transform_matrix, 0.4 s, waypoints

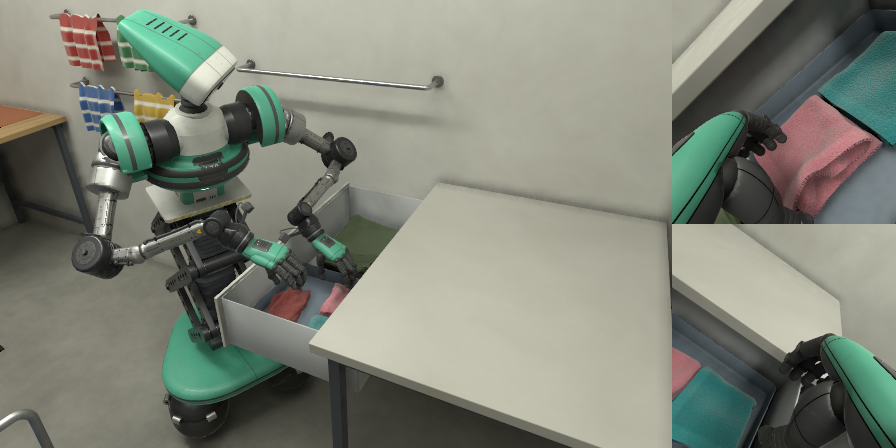R 538 7 237, 15 26 -95, 80 54 27, 60, tips 15 10 125, 21 84 126, 4 84 125, -12 85 121, -28 86 109. L 430 215 80, 13 5 -99, -93 -34 -14, 80, tips 15 1 124, 21 -94 125, 4 -94 125, -13 -94 122, -27 -94 107. Base. Camera 1454 -457 976, -72 48 -50, 57 82 -4
right matrix: -0.584 0.798 0.146 0.538 0.801 0.537 0.265 0.007 0.133 0.271 -0.953 0.237; gripper: 0.060; thumb: 0.015 0.010 0.125; index: 0.021 0.084 0.126; middle: 0.004 0.084 0.125; ring: -0.012 0.085 0.121; little: -0.028 0.086 0.109
left matrix: 0.340 -0.931 0.135 0.430 -0.940 -0.336 0.051 0.215 -0.002 -0.144 -0.990 0.080; gripper: 0.080; thumb: 0.015 0.001 0.124; index: 0.021 -0.094 0.125; middle: 0.004 -0.094 0.125; ring: -0.013 -0.094 0.122; little: -0.027 -0.094 0.107
base: 0.000 0.000 0.000

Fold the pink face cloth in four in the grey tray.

right matrix: -0.584 0.798 0.146 0.538 0.801 0.537 0.265 0.008 0.133 0.272 -0.953 0.237; thumb: 0.015 0.009 0.125; index: 0.021 0.084 0.125
left matrix: 0.275 -0.938 0.211 0.440 -0.961 -0.269 0.058 0.206 0.002 -0.219 -0.976 0.068; thumb: 0.015 0.000 0.124; little: -0.028 -0.095 0.107
